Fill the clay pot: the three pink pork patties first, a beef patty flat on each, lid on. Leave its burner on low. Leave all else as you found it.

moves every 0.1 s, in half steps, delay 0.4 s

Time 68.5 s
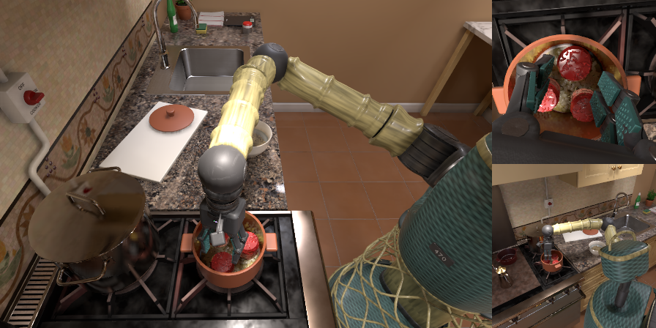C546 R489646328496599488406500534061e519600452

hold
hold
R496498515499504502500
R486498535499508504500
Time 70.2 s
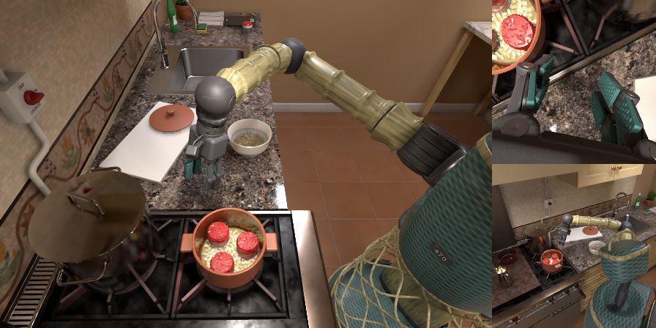C546 R471639374478596486427493568061e540610486

R462506597497528510500
R462508597497528510500
R462508597497528510500
R464506600497528510500
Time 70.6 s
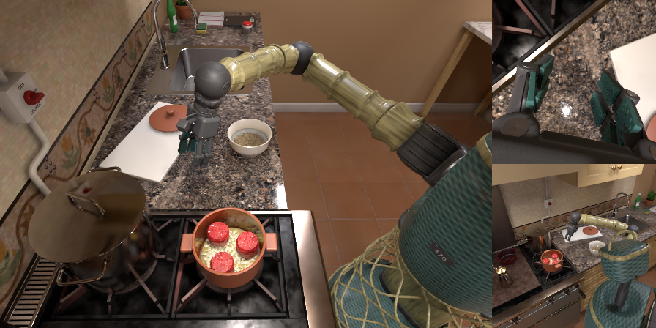C546 R463640396469594488443492582061e550618497

R462506599495528511500
R462506597495528511500
R464506598497528510500
R464506598497528510500
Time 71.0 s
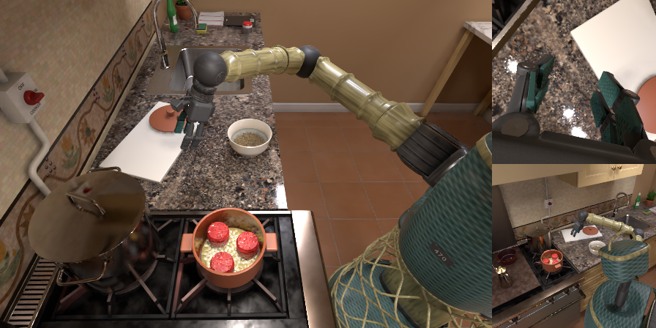C546 R454642418460591492462491592061e559624504

R462506597495528509500
R462504597495528511500
R463504595497528512500
R465506594497526510500
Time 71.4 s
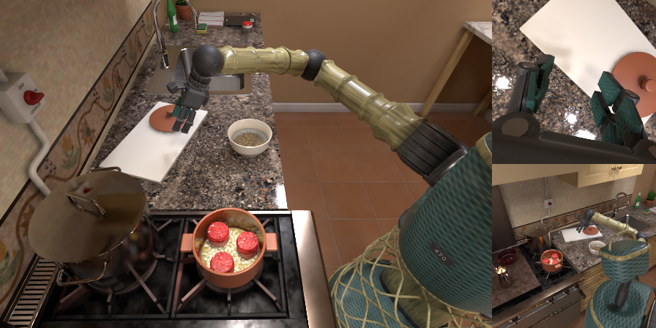C546 R446643440453588498483493598061e566630509

R466508592497526510500
R468518584500520508500
R474526570500514506500
R484528543501508504500
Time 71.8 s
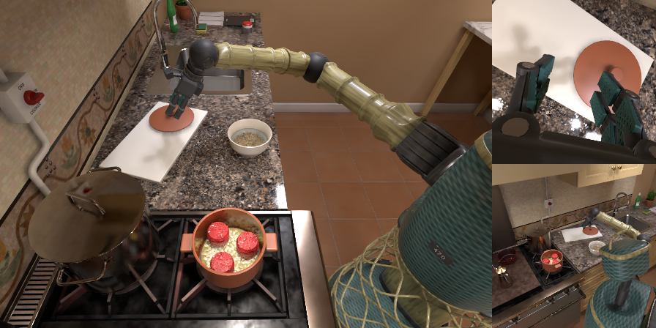C546 R437645462447585505504497600061e570634511

R493522519
R499508502
hold
hold
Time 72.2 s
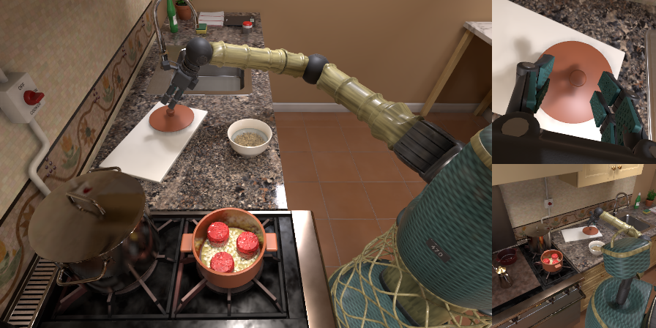C546 R429651483445583511519500598061e572635512

hold
R493506490
R481522495
R478536498
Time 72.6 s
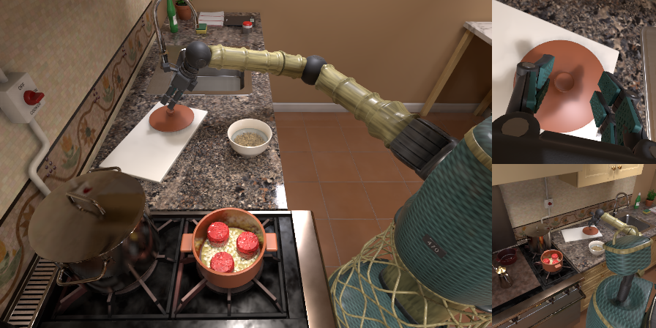C546 R427655487444582512521500598061e573636513

R481544501
R487544501
R494536500
R496522499
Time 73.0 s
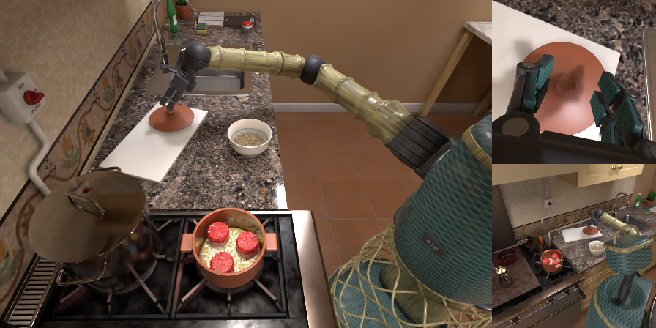C546 R426656487444582512521500598061e572635512

hold
hold
R501500496500500500460
R501500496500500500460
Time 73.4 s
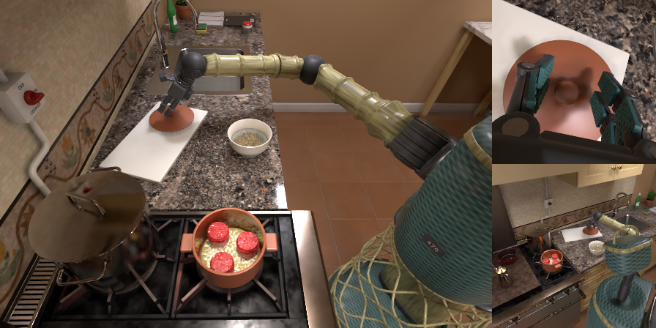C546 R422664487444582512521500598061e571635512

R501502496500500500460
R503502497501500498460
R503504497501500498490
R501502496500500500490
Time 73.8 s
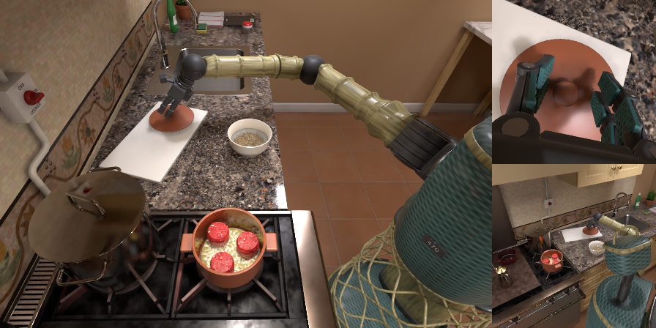C546 R422665487443582512521500598060e571635512

R501502498500500500490
hold
hold
hold
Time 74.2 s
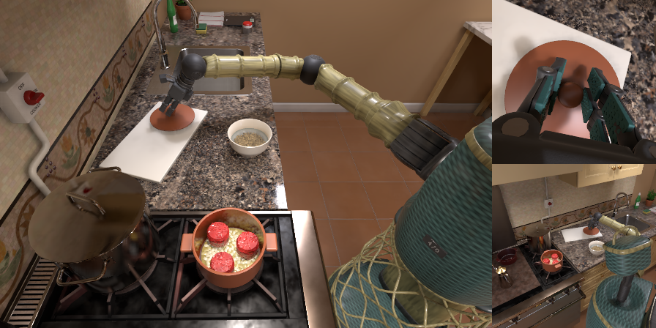C546 R422665487444582512521500598033e571635512

hold
hold
R501504496
R500506494
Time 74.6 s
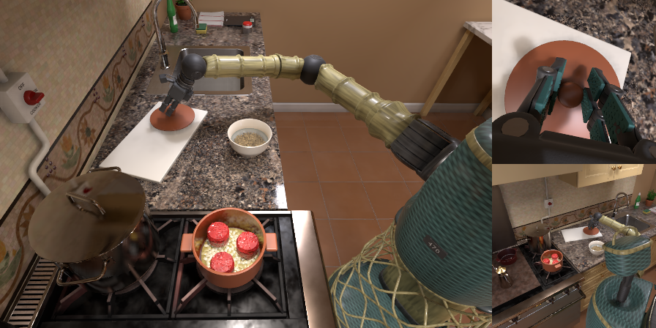C546 R422665487444582512521500598033e571635512

hold
hold
hold
R501488496
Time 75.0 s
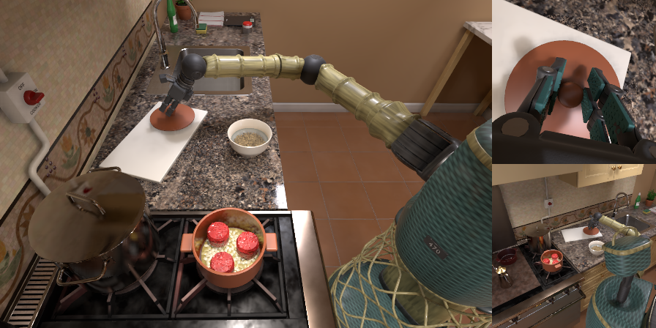C546 R422665487444582512521500598033e571635512

R501468496
R503436490500498500500
R512414480
R530420452500496500500
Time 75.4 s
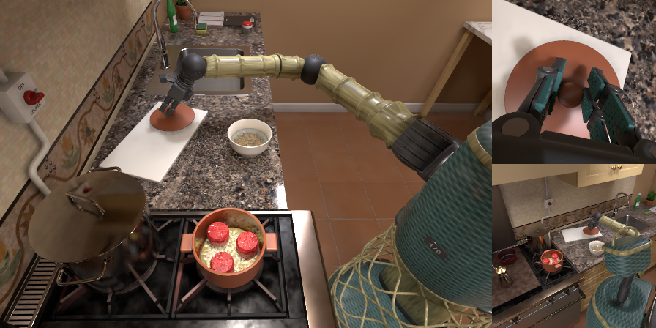C546 R422665487444582512521500598033e571635511

R544442423500492500500
R554460403502490501500
R558472398501490498500
R558478396501490498500
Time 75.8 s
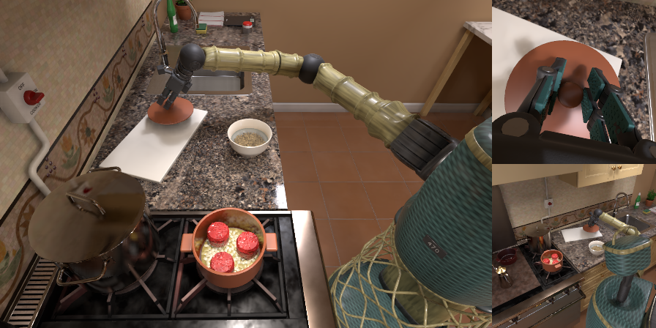C546 R423654486444582512521500598033e569633511

R556480397501488498500
R553482399500488500500
R553484401498488499500
R550484402499490498500
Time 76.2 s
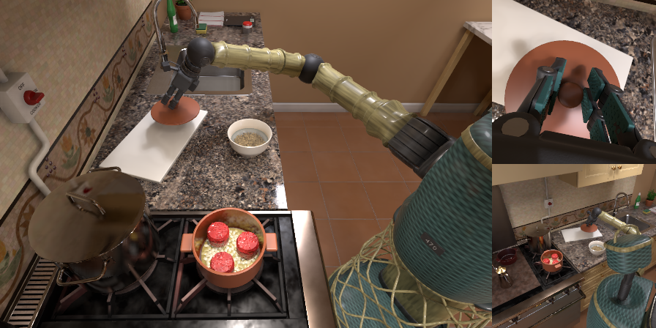C546 R433645470443582509515500599033e570634511

R548484403501490498500
R548486403501488498500
R548486403499488498500
R547486407498490499500
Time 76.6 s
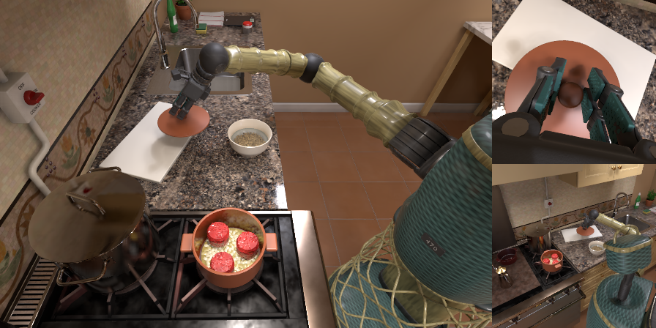C546 R445641449442581504507500600033e570633511

R545486407498490499500
R542488410498490499500e484496491
R540490409499490498500e479496488
R541496408499488498500
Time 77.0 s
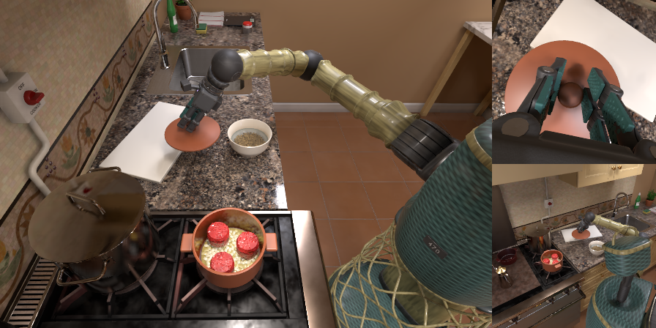C546 R456638428442582500499499600033e566629509

R538496411498488499500
R536496417498490499500
R536498410498490499500
R536496400500490500500
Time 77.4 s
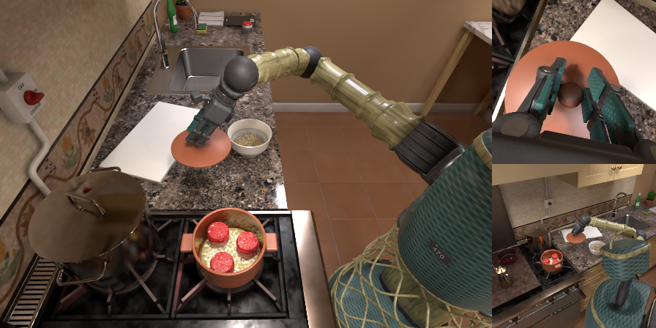C546 R466634406443582496492499600033e560625505

R540494395500490500500
R539494399500490500500
R534496408500490500500
R523498434500492500500
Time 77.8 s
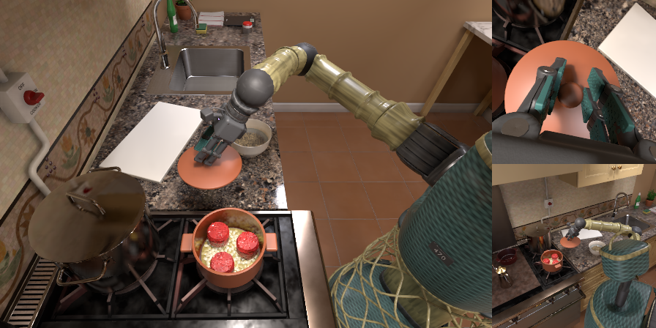C546 R474634386443582491484500599033e552618498

R513498462e478490475
R504498485498498499500
hold
hold
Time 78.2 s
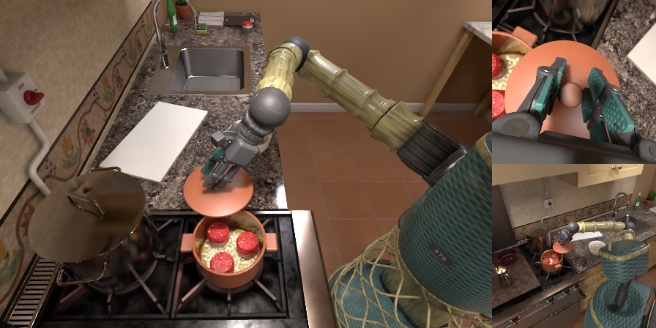C546 R482633364444582487477500597033e542609488

hold
R502498501
hold
R502496501
